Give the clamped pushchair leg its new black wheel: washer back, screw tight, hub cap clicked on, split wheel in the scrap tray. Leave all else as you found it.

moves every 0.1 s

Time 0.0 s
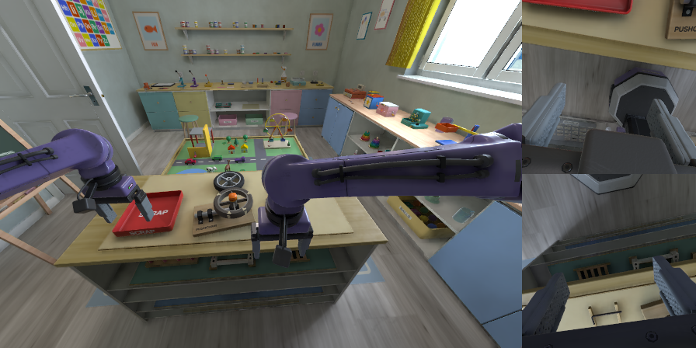C537 R506599304500600500400500495094e581523274 L404600330500600500600500505094e372546252

hold
B503500505
B512500517
B523501533
L498502502 B534501548
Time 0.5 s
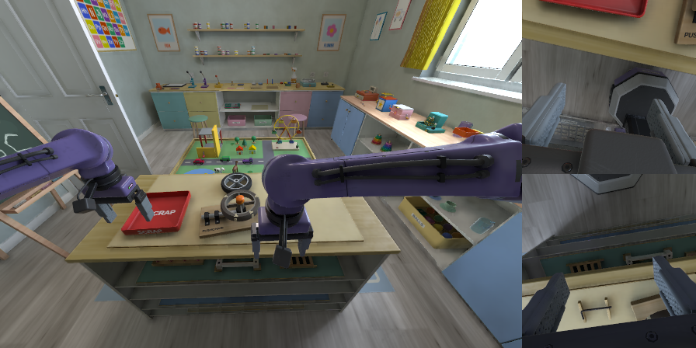C537 R506599304500600500400500495094e582523271 L404599330499600500600500505094e373546254

B543502559
R498501502 B548503567
L499500500 B550503571
B548503568
L499500499 B545503563
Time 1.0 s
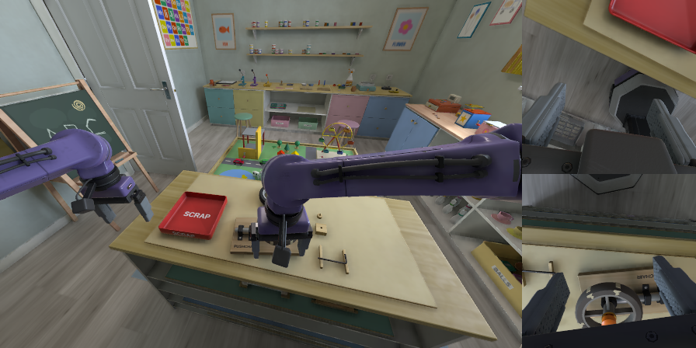C537 R506599304500600500400500495094e583523269 L404600329500600500600500505094e373546252

B538502554
B529501539
R501499498 L501499499 B517501523
L502498498
R502498497 L503498498
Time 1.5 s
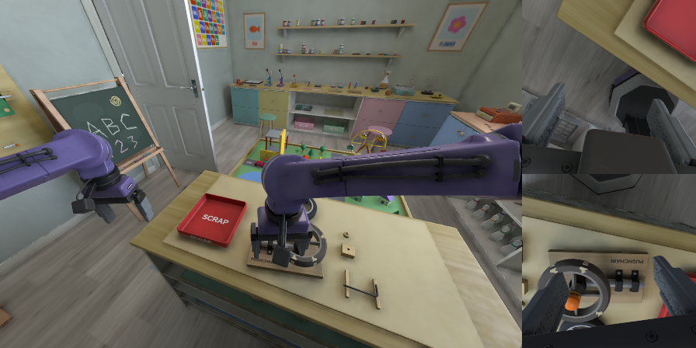C537 R506599304500600500400500495094e581523273 L404600330500600500600500505094e372546251

hold
hold
hold
hold
hold
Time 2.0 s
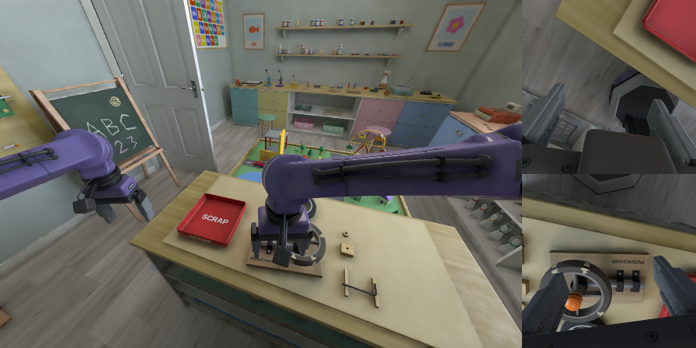C537 R506599304500600500400500495094e581523273 L404600330500600500600500505094e373546252

hold
L500499500
hold
hold
hold
R501500501500502500500 L505500501503507500500
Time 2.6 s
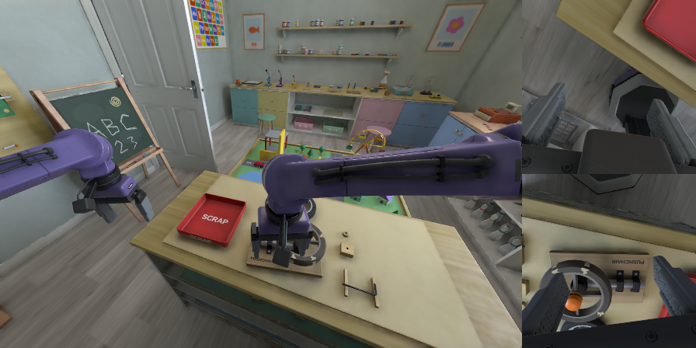C537 R506599304500600500400500495094e581523273 L404600330500600500600500505094e372546252

R502501503500504500500 L511502502506514500500
R504502505500505500500 L522504503509519499500
R506503506500505500500 L531506504509520499500
R508505509500505500500 L540507504509521498500
R510506511500506500500 L545508505509521498500e501504509
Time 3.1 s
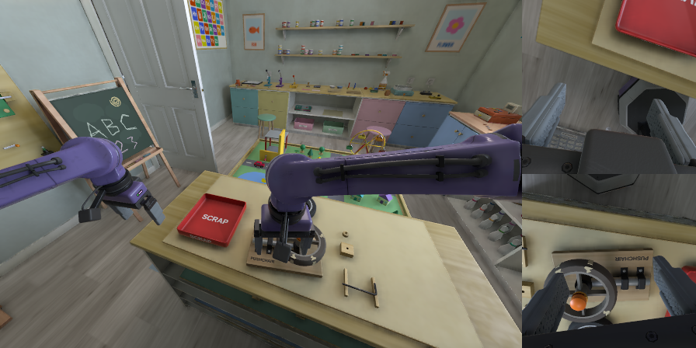C537 R508600306500600500400500502094e582523273 L414601331502599511598500479094e372548252

R511507514500506500500 L548508505509521497500
R513508516500505500500 L549508504509520496460
R514509517500505500500 L549508504509520496460
R515509518500505500500 L550508504509520495460
R514509518500506500500e507508505 L550508504508521494460e506503516
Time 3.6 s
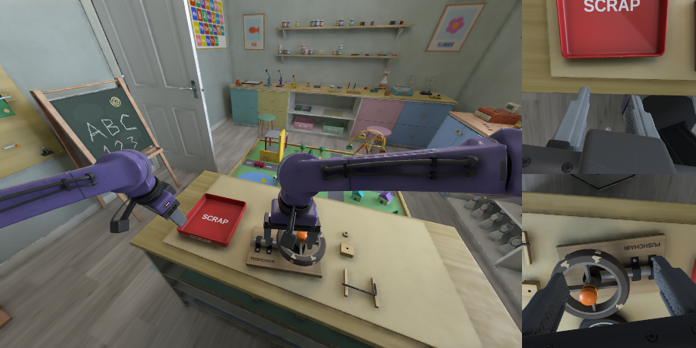C537 R513604313500600500401500511094e584525275 L435605333512597522586501449042e374548258

R514509518500506500500 L550508503508521494500e507505518
R514509518501505500500 L549509503507521494500
R515509518501505500500 L550508503507520493500
R515509518501505500500 L550508503506520492500
R515508517500506500500 L551507503506521492500
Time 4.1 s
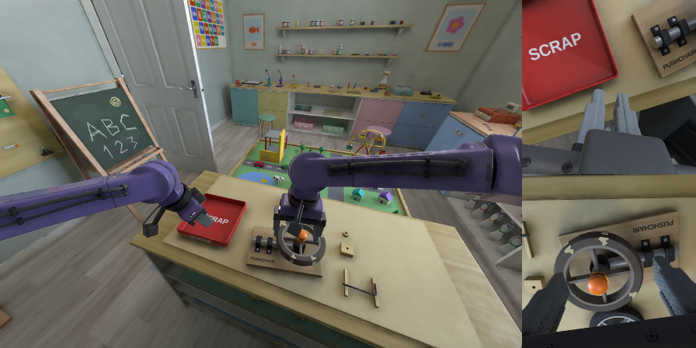C537 R520608321500600500402500519094e587528277 L457609334529592526566500425014e378549266

R514508517500506500500 L550508502506521492500e512510524
R514508517500505500500 L550508502506521491500
R512508515500505500500 L550508501505520491500
R511507514500505500500 L550507501504520491500
R509506511500505500500 L550507501503520491500
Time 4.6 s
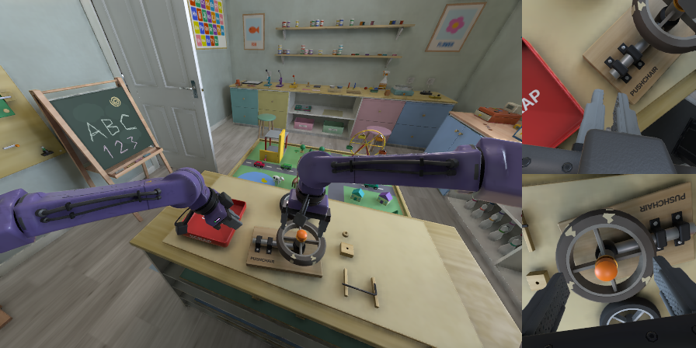C537 R526611328500600500404500527094e588530278 L480612335547586520539500408014e385553277

R508505509500505500500 L550507501503520490500e520521528
R505503507500506500500 L550508501502521490500e521525528
R504502505500506499500 L549508500502521490500e524528528
L546507500501520490500e525529526
L541505499501520490500
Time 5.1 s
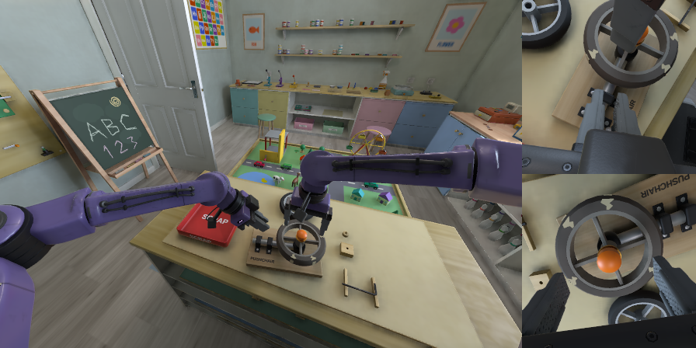C537 R528613331500600500406500535094e588530279 L501616335563578505508500400014e395563290

L532504499500520490500
L522502498500519490500
L512501498500513493500
hold
L501500500500502499500
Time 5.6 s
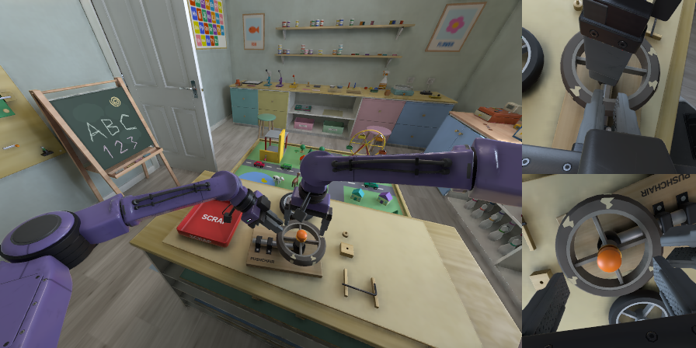C537 R528613331500600500406500535094e588530279 L511617334571570489484500401014e401573295

hold
L500500500
R500502500500501500460 L501501500
R499511499500508500460e500503503 L504507498
R499522499500516501460 L508513497
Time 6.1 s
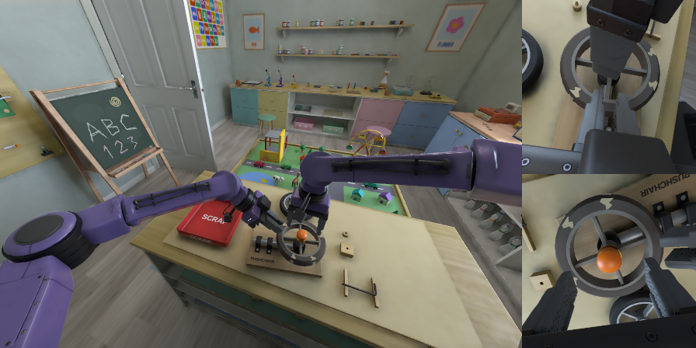C537 R528614331500600500407500537061e588531279 L511618334571570488484500401014e402574295

R499529499500521501500 L507519498
R500529500501522500500 L504521499
R500519500501515500500 L501520500
R500509500500508500500 L500516499
L500509500
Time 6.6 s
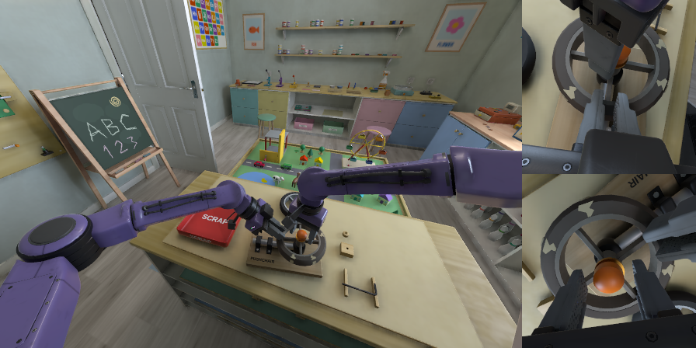C537 R528624331500600500420500560052e585531282 L513625334571569488484500401014e403577296

hold
hold
R500500501500500500460
R500500501500500500460
R500500501500500500460
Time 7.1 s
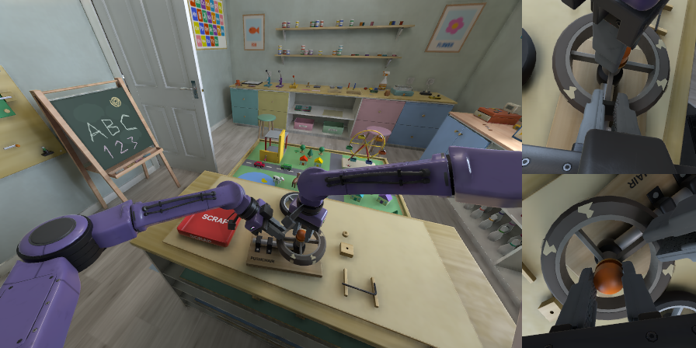C537 R528624331500600500420500561030e584531282 L513625334572569489484500401014e403577296

hold
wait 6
R501497501 L500513500
R501493501 L500517500
R501488501 L500518500
R501488501
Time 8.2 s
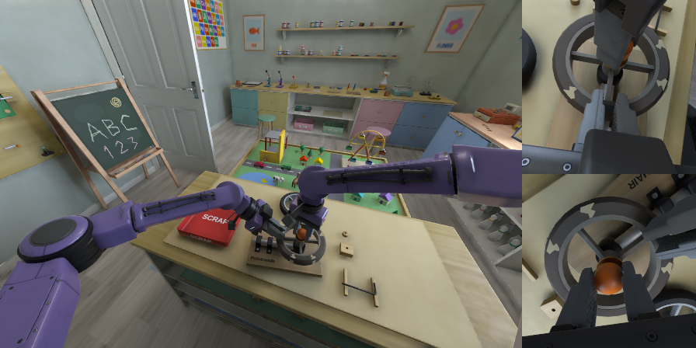C537 R528622332500600500420500561030e585530282 L513625335572568489484501401014e403578297

R501489503e503499496
R500491503
R500494503
hold
hold
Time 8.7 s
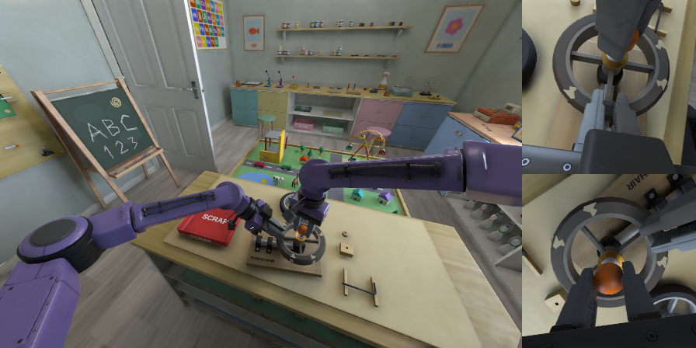C537 R528617332500600500420500561030e586529281 L513625335573568489484501401014e403578297

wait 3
R501502503
R501502504
hold
R500502504
hold
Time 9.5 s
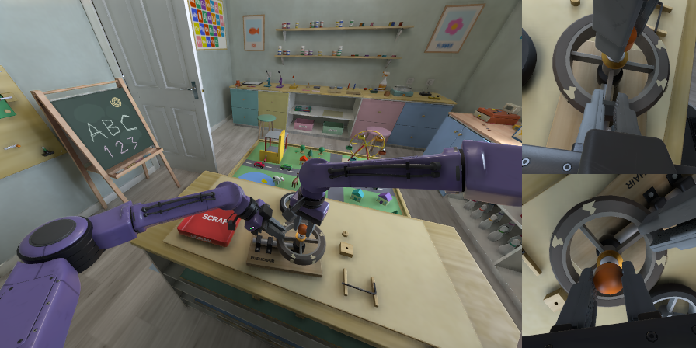C537 R528617332500600500420500561030e585530281 L513625335573568489484501401014e403578297

hold
hold
R503492502500506500500 L500510500
R508482502500512500500 L499502500e502499501
R522472501500516500500 L494494501
R538468498500517500500e523492471 L487488502
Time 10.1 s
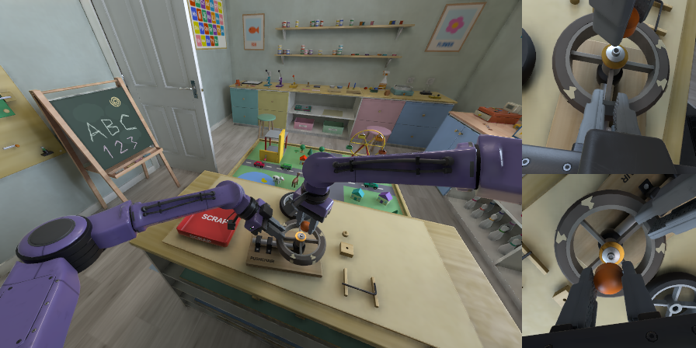C537 R531612332500600500428499569030e586527276 L512625334572569488484500401014e402577296

R552471495500517500500e533497467 L473491504
R561480493499517500500e536502466 L466502504
R567490494499517499500e535507467 L470522504
R568497495499517499500e533511468 L481536504
R568503495499517499500e531514470 L492539502
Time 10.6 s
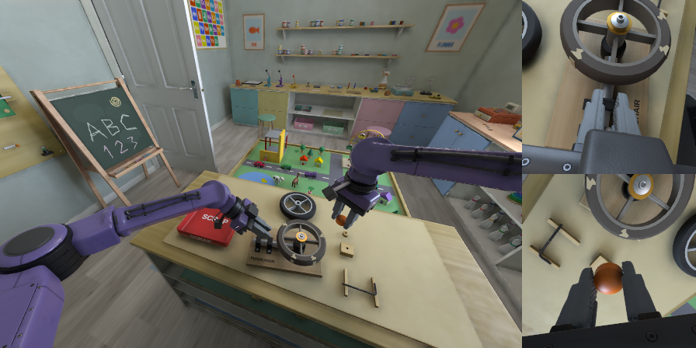C537 R557604329499600501448499586030e602528261 L501628335571569488484500401014e395580292

R568510494500517499500e534523473 L497531501
R564521494500517499500e542541480 L500522499
R558533495500517499500e546559486 L500516499
R548547496499518499500e538559492 L500511499
R538557498499518499500e526548495
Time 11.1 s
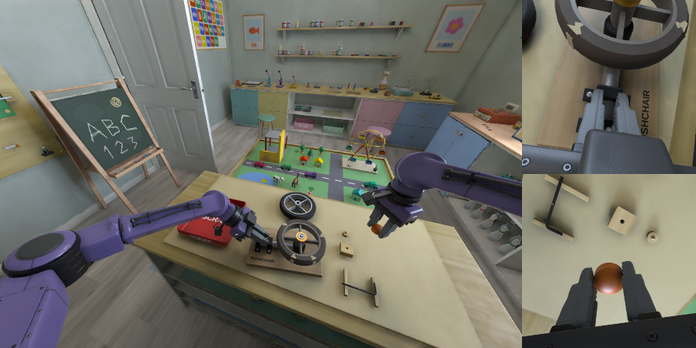C537 R583613327499600501472499596030e619547252 L500636336572569489484501401015e395584293

R526565499499517499500e515535500
R516567500500517499500e509527504
R509566501500517499500e504519510
R504560501500517500500e501514513
R502546501500517500500e499508512
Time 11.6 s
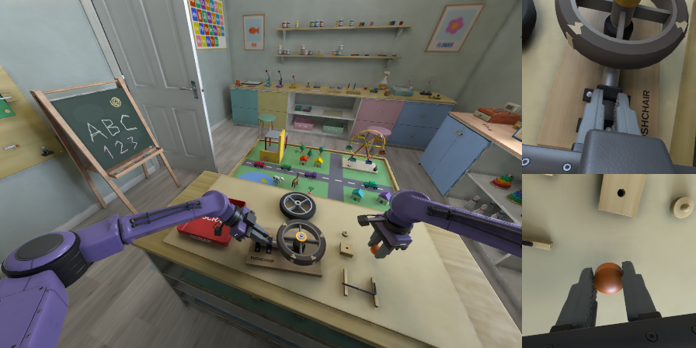C537 R591641327500600500499500600030e623558255 L500636336572569489484501401015e395584292

R501532501501517500500e499504508
R500517502501512500500e499501505
R500508502500506500514
hold
R500503501
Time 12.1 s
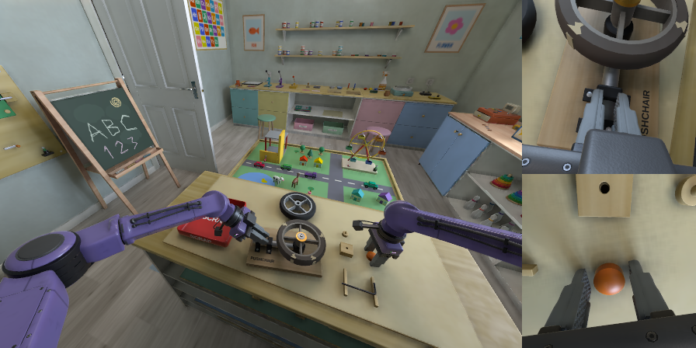C537 R591649327500600500514500599044e623559258 L500636336572568489484501401015e395584293

hold
hold
hold
R500493501500501500500
R500482501500503500500
R499463502500504500500e500489488
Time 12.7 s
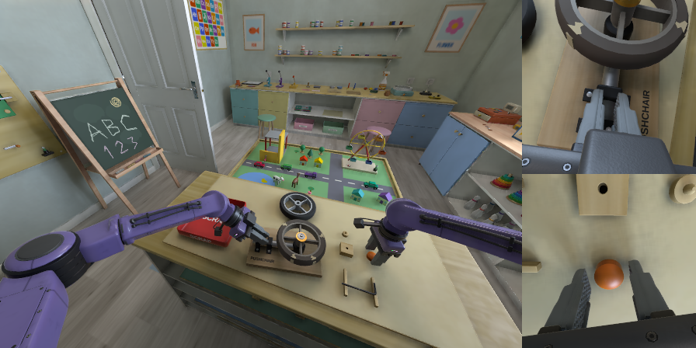C537 R591645327500600500517500599044e622558256 L500636336572568489484501401015e395584292

R497449501500504500500e498483486
R492440502500504500500e494476488
R486438502499505500500e493477492
R476440503499505500500e489475499
R467444504499505500485e483470505
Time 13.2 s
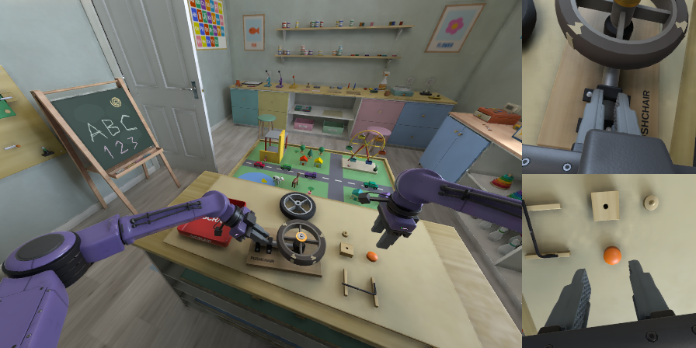C537 R585619327500600501524499597044e620549252 L500636336572568489484501401015e395584293

R457452505499504500500e475463511
R449460506499504500500e470461515
R443468506499504500500e466463518
R439475507500505501500e463466520
R436481507500505501500
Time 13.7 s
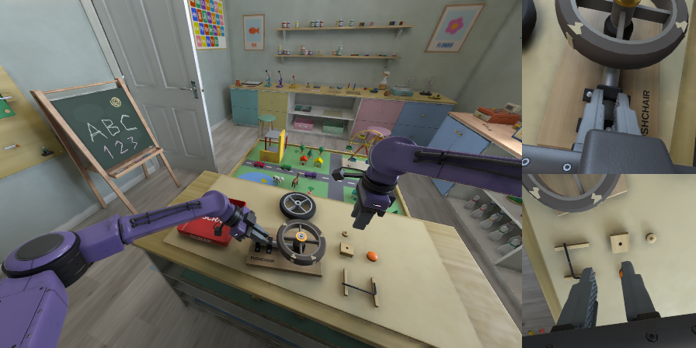C537 R562602329500600501530499595029e607533259 L500636336572569489484501401015e395584292

R435486507500505501500e451466519
R434494507500504501500e444467519
R436505507500504501500e440472519
R443524507500504501500e444482521
R453540506500505501500e450492524
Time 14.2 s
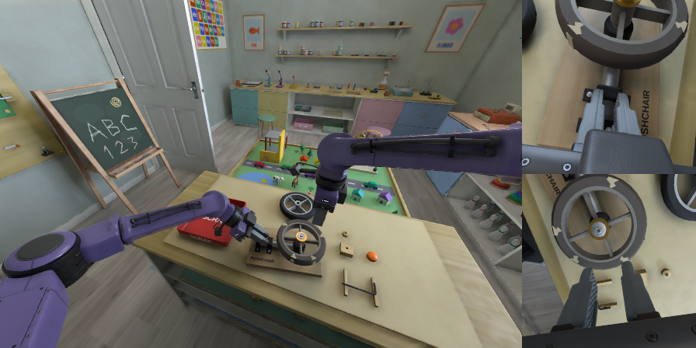C537 R535604331500600500537500593029e583519267 L501636336572568489484501401015e395584293

R468552505500505501500e454497522
R482554504500505501500e455498517
R493545503500504501500e462498511
R498533502500504501500e470499507
R500522502501504501500e479499504
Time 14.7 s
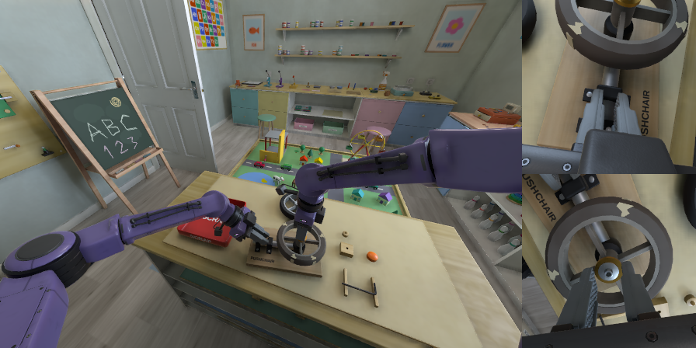C537 R528623332500600500543500590029e565518275 L500636336572568489484501401015e395584292

R501516502501505500500e485500502
R501510502e491501501
Re496501501
hold
hold
R500504502499500500471
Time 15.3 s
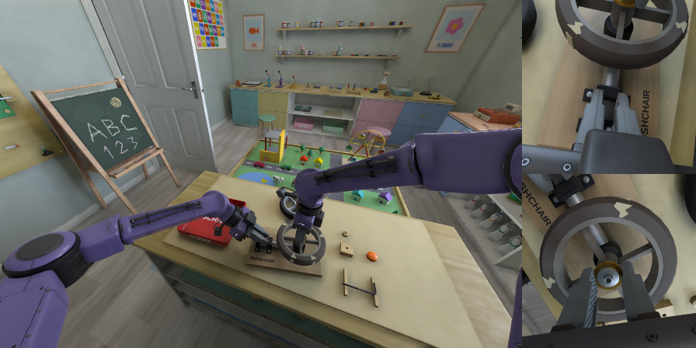C537 R528625332500600501547499588029e561518275 L500636336572568489484501401015e395584293

hold
R501504502
hold
R501504502500492500500e497500500
R501504502500478500500e501501501
R501503502500464500500
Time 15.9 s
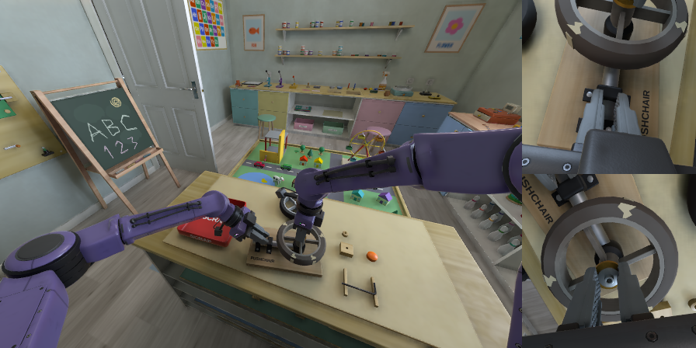C537 R528625332499600500540500592022e561518275 L500636337572568489484501401015e395584293

R501503502500456499500
R501503502500454500500e524509509
R501502503500454500500e529512511
R501502503500463500500
R501502503500478500500
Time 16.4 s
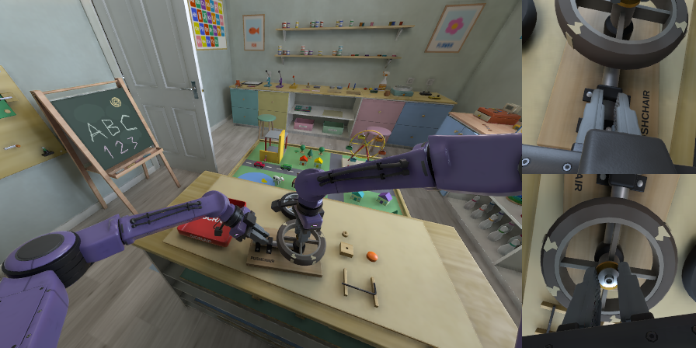C537 R528625332500600500477500597022e570522278 L500636336572568489484501401015e395584293

hold
hold
hold
R501502503500477500500e514508505
R501502503500455500500
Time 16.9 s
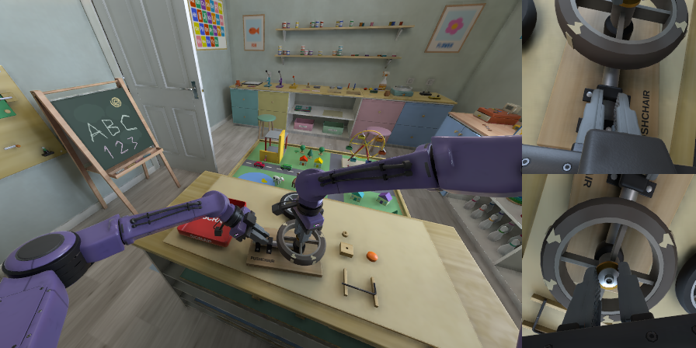C537 R528625332500600500464500593022e572523279 L501636337572568489484501401015e395584293

R501502503500439500500e531521511
R501502503500435500500
R501502503501434500500e529524511
R501502503501434500500
R501502504501434500500e525526510
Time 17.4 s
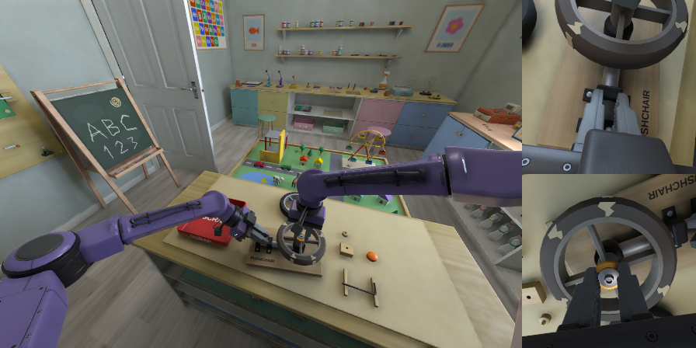C537 R528625332500600500403500524022e584532283 L500636336572568489484501401015e395584292

R500502504500435500500e523526510
R500502504500435500500e521526509
R500502504501434500500e518525508
R500502504501434500500e516524507
R500502504500434500500e515524506
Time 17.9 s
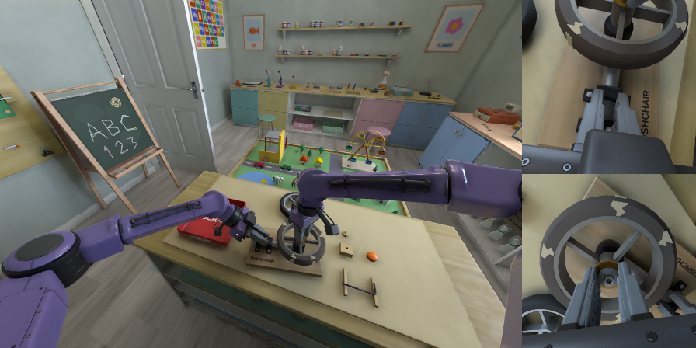C537 R528625332500600500427500431022e593542287 L500636336572569489484501401015e395584292

R500502503500435500500e513523506
R500502503501434500500
R499502503501434501500
R499502503500434501500e510522504
R499502503500435500500
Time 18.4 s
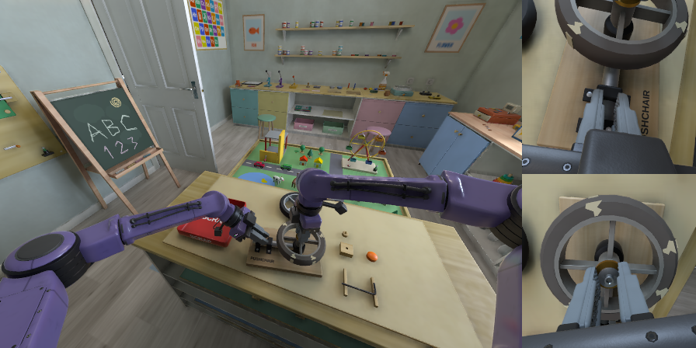C537 R528625332500600500519500402022e597551289 L500636336572569489484501401015e395584292

R499502503500435500500
R499502503500434500500e508520503
R500502502500434501500
R500502502500434501500
R500502502500434500500e505520503
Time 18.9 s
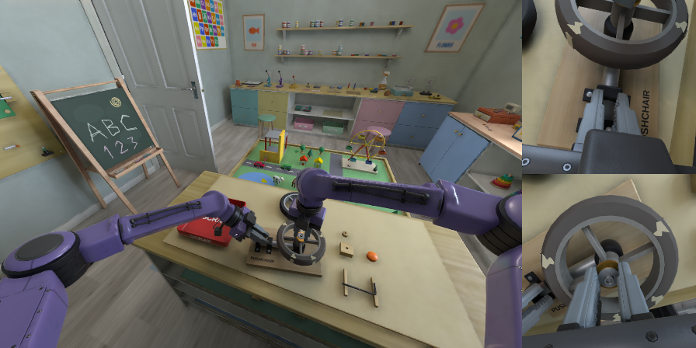C537 R528625332500600500593500463022e600559290 L500636336572569489484501401015e395584292

R500502502500434500500
R500502502500435500500
R500502502500435500500e503517502
R500502502500435500500
R501502502500434500500e503521502
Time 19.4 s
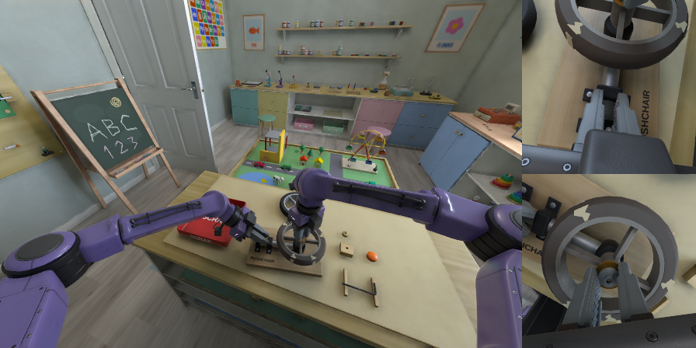C537 R528625332500600500582500558022e601567292 L500636336572568489484501401015e395584292

R501502502500434500500
R501502502500434500500
R501502503500438500500
R501502503500457500500
R501502503500478500500
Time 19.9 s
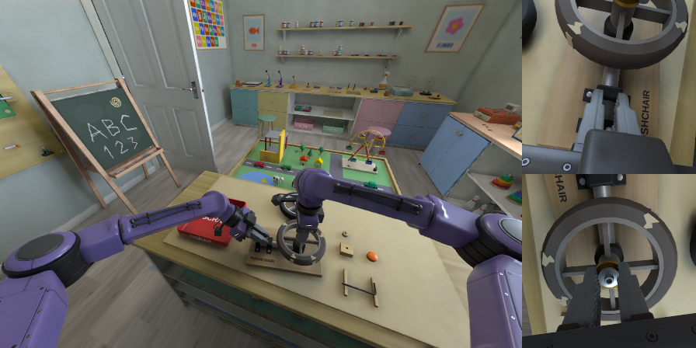C537 R528625332500600500503500600022e602573293 L500636336572568489484501401015e395584292

hold
hold
hold
R501502503500500500510
R501502503500500500509
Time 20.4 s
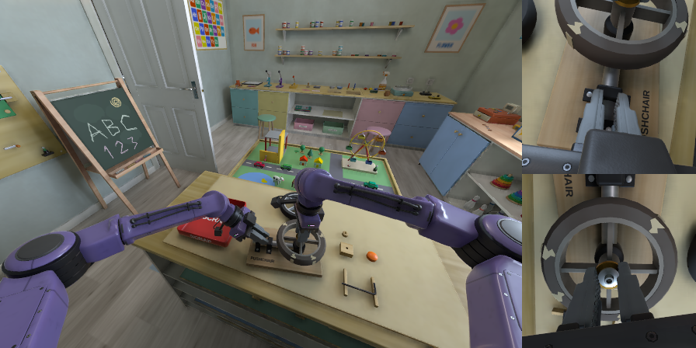C537 R528625332500600500496500600032e602573293 L500636336572568489484501401015e395584293

hold
hold
R501501502500504500500
R501501502500522500500e501498499
R500501502500543500500
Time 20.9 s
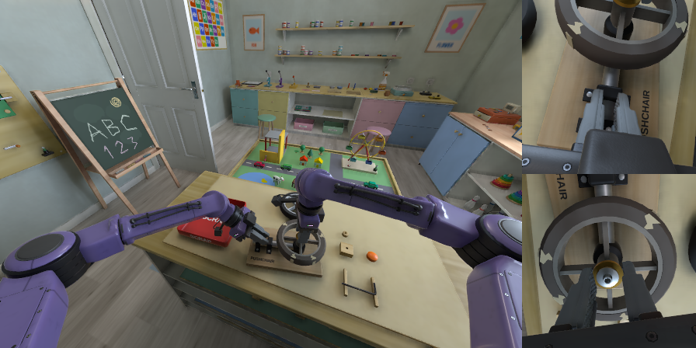C537 R528625332500600500511500599031e602573292 L500636336572568489484501401015e395584292

R500501501500558500500
R500501501500563500500e500486498
R500501501500564500500
R500501502500564501500
R500501502500564500500e498485498
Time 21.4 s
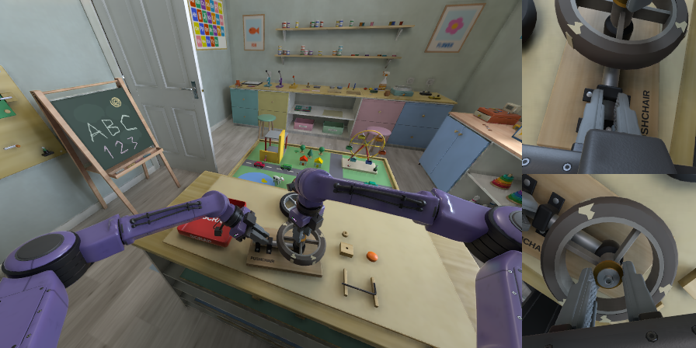C537 R528625332500600501588500548031e601567292 L500636336572568489484501401015e395584292

R500501502500564500500
R500501502499564500500
R500501502499564501500e498484497
R500501501500564501500
R500501501500564500500e497485497
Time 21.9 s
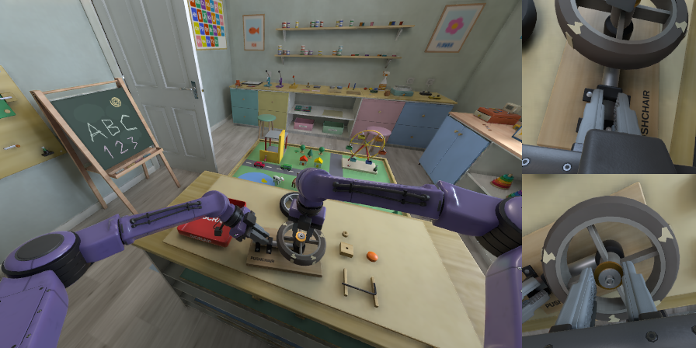C537 R528625332499600501588501453031e600560290 L500636336572568489484501401015e395584292

R500501501500564500500
R500501502499564500500
R500501502499564500500e494482497
R500501502499564500500
R500501502500564500500
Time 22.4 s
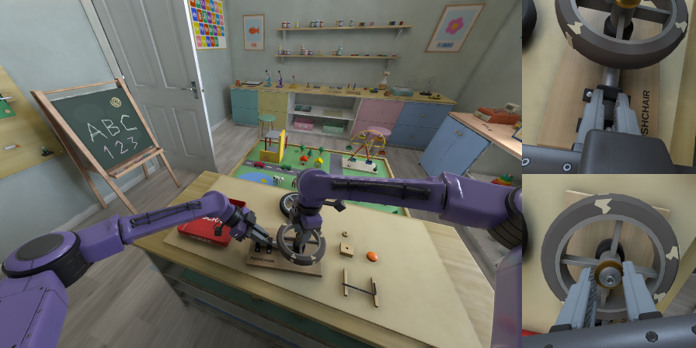C537 R528625332500600500510500400031e598552289 L500636336572568489484501401015e395584292

R500501502500564500500e492481495
R500501501500564500500
R500501501499564501500e491482495
R500501501499564501500
R500501502500564501500e487479494
